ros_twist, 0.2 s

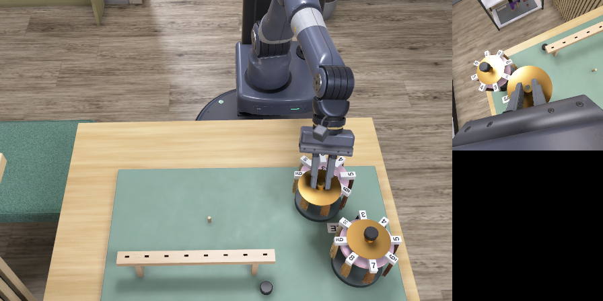R 697 57 213, 56 -7 -83, -12 -99 0, 19. Base. Camera 1304 -160 1144, -60 1 -80, 1 100 0

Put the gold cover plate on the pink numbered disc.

twist: {linear: {x: -0.196, y: 0.091, z: -0.016}, angular: {x: -0.01, y: 0.02, z: 0.13}}
gripper: {position: 0.013}
cmd_vel: {linear: {x: 0.000, y: 0.000}, angular: {z: 0.00}}
